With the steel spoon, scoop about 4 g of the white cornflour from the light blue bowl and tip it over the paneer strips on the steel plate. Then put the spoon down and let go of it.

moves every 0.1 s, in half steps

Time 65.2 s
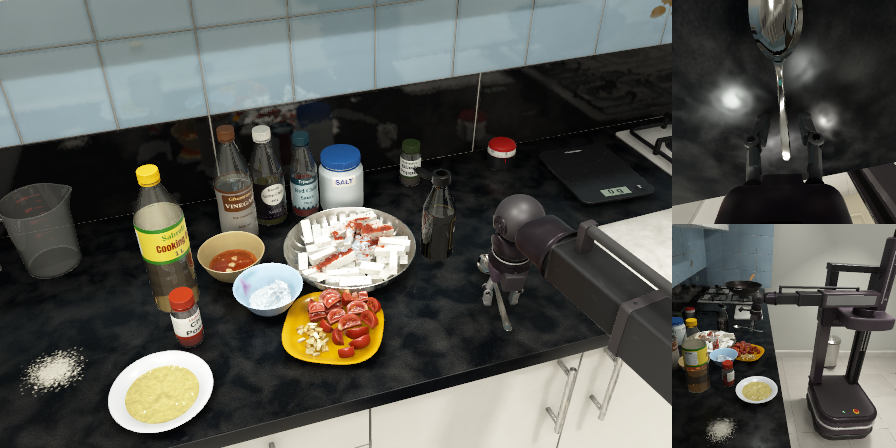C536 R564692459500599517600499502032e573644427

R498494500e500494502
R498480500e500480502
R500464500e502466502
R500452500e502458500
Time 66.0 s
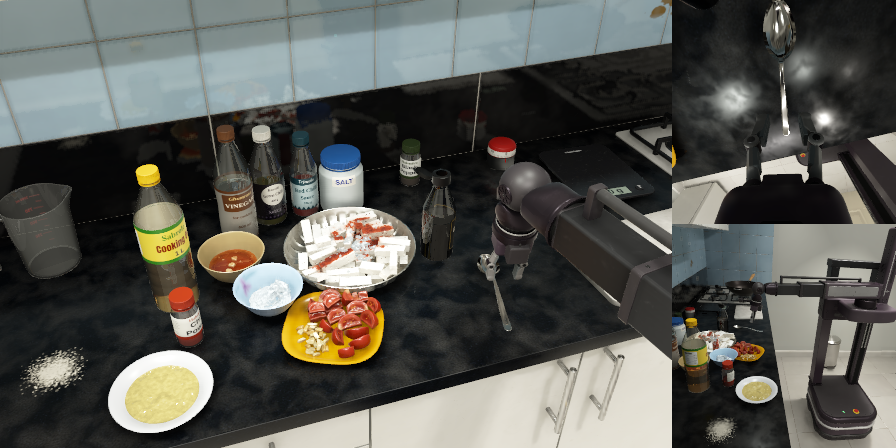C536 R564677459500598518600499502032e573630427

R500446500e500458502
R500448500e500458502
R500458500e500458504
R498474500e500474504
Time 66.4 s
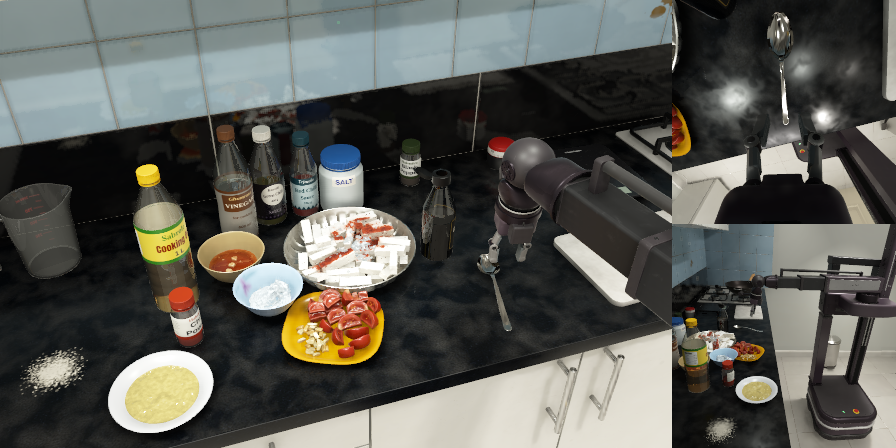C536 R564667459500599517600499502032e573620427

hold
R500502500
hold
hold
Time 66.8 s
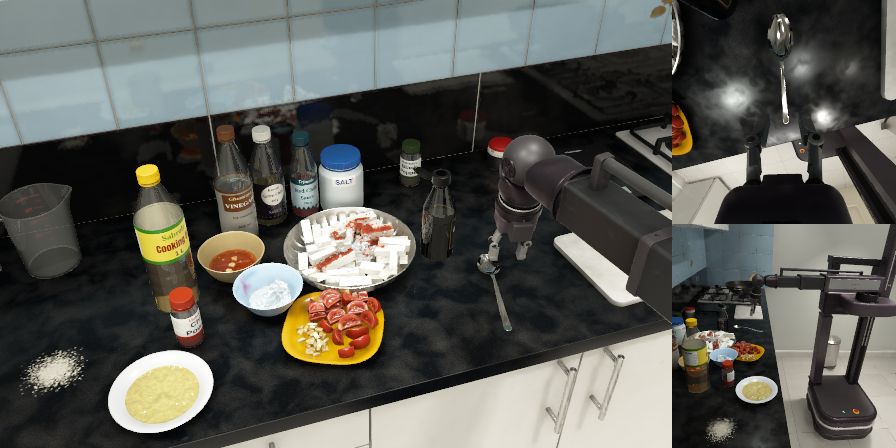C536 R564667459500599517600499502032e573619427

hold
hold
hold
hold
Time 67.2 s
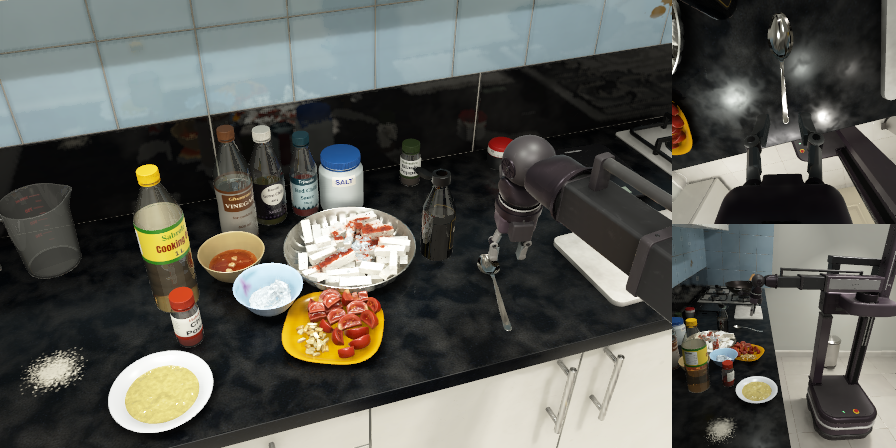C536 R564667459500599517600499502032e573619427

hold
hold
hold
hold
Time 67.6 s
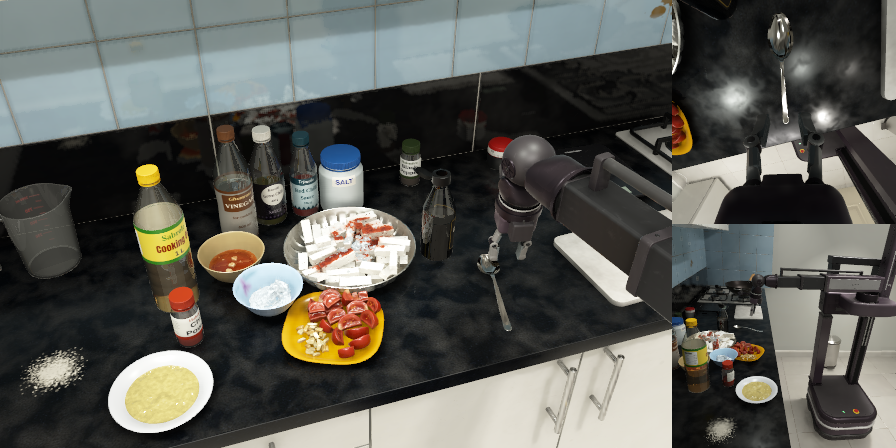C536 R564667459500599517600499502032e573619427

hold
hold
hold
hold
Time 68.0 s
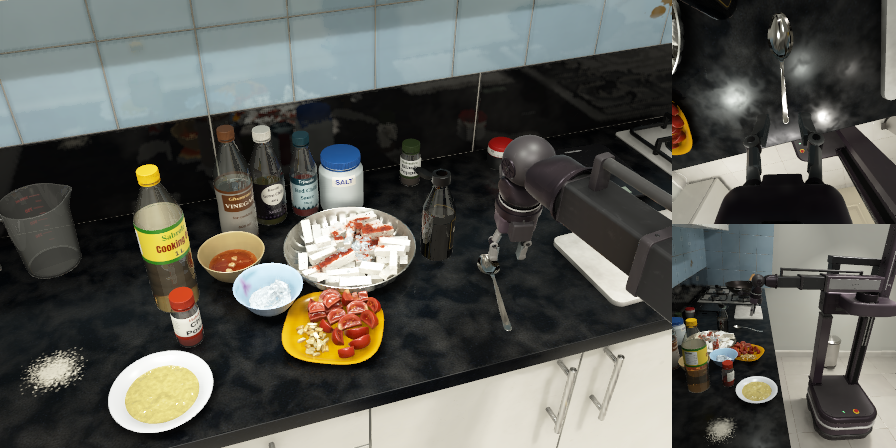C536 R564667459500599517600499502032e573619427

hold
hold
hold
hold
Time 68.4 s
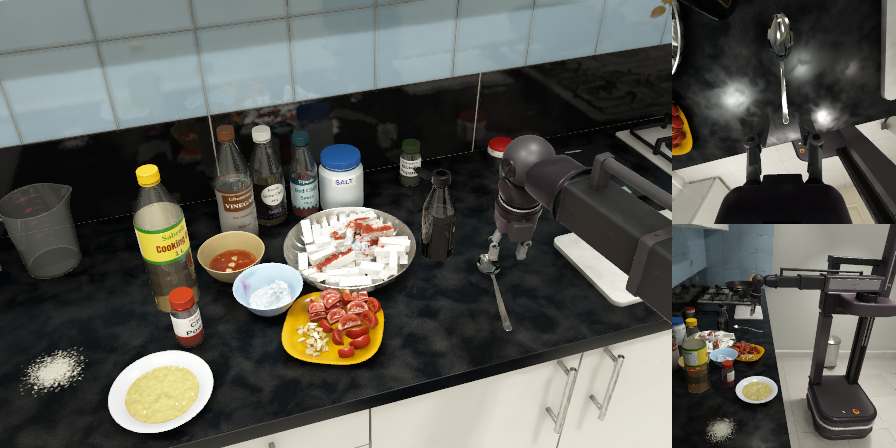C536 R564667459500599517600499502032e573619427

hold
hold
hold
hold
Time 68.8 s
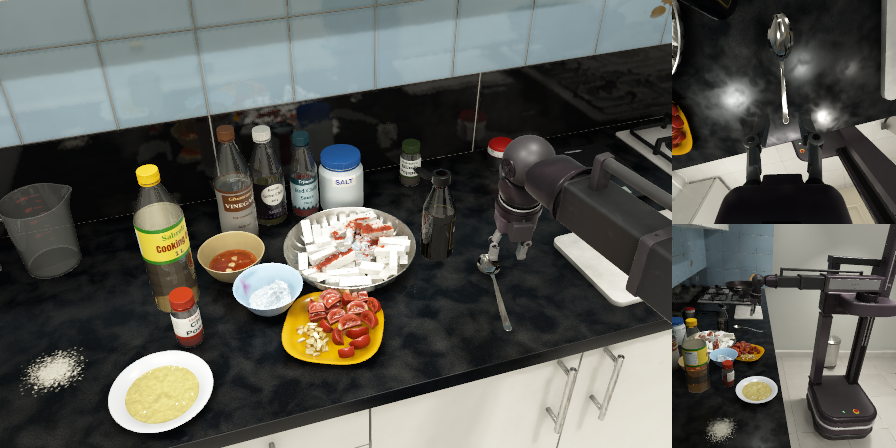C536 R564667459500599517600499502032e573619427

hold
hold
hold
hold
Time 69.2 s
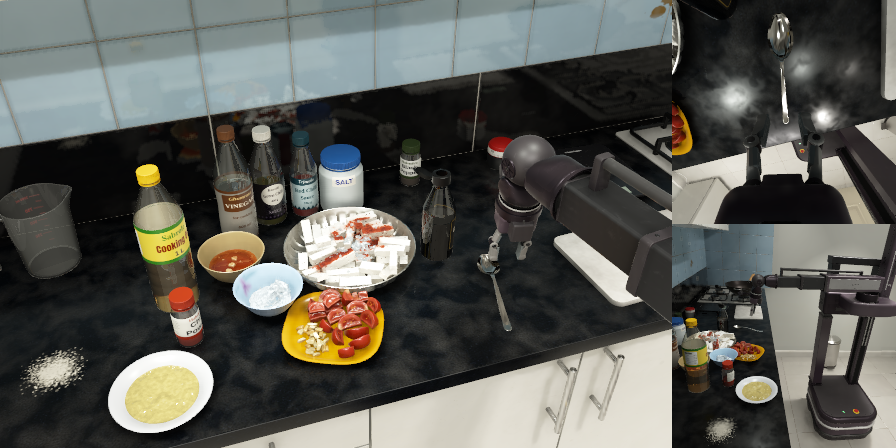C536 R564667459500599517600499502032e573619427

hold
hold
hold
hold
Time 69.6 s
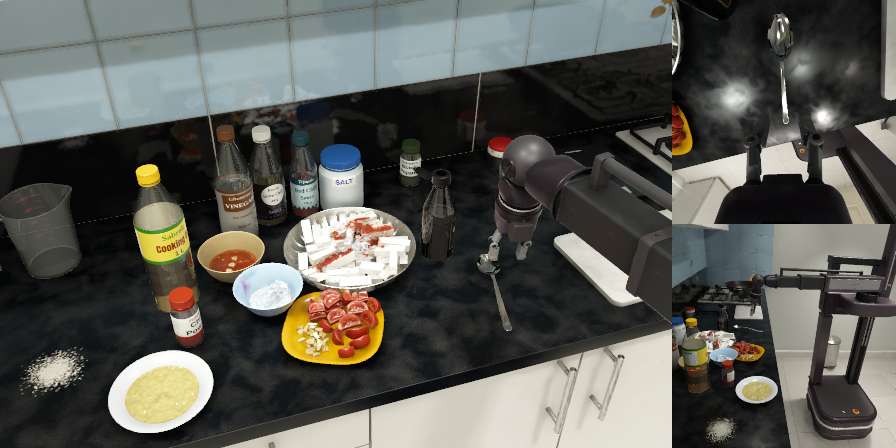C536 R564667459500599517600499502032e573619427

done
